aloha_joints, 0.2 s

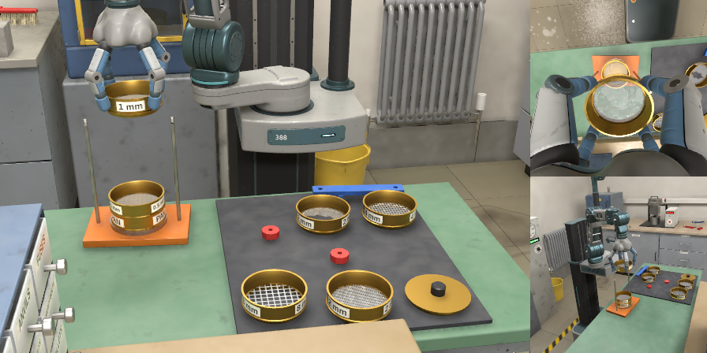R joints 75 -47 7 89 -3 85 -67, 417 -322 290, 0 0 -100, 75 67 1, 101, tips 0 -60 157, 61 0 157, 0 60 158, -59 0 158. Torso joints 575. Base. Camera 1612 -210 707, -89 10 -45, 11 99 0
[1.314, -0.827, 0.114, 1.551, -0.050, 1.476, -1.165, 0.63, 0.000, -0.060, 0.157, 0.061, 0.000, 0.157, 0.000, 0.060, 0.158, -0.059, 0.000, 0.158, 0.575, 0.000, 0.000, 0.000]

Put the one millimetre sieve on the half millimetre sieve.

[1.359, -0.861, 0.140, 1.696, 0.000, 1.304, -1.225, 0.54, 0.000, -0.046, 0.156, 0.036, 0.000, 0.153, 0.000, 0.036, 0.154, -0.035, 0.000, 0.154, 0.575, 0.000, 0.000, 0.000]
